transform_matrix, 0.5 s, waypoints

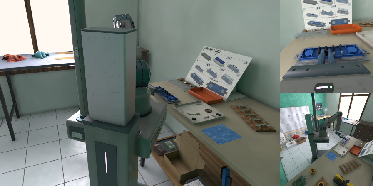R 502 -23 31, 66 -70 -28, -73 -68 0, 9. Base. Camera -671 -270 533, 87 29 -40, 33 -95 2
matrix: 0.191 -0.730 0.656 0.502 -0.205 -0.684 -0.700 -0.023 0.960 -0.001 -0.280 0.031; gripper: 0.009
base: 0.000 0.000 0.000

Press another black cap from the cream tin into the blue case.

matrix: 0.198 -0.730 0.654 0.502 -0.209 -0.683 -0.699 -0.024 0.958 0.002 -0.288 0.020; gripper: 0.008
base: 0.000 0.000 0.001
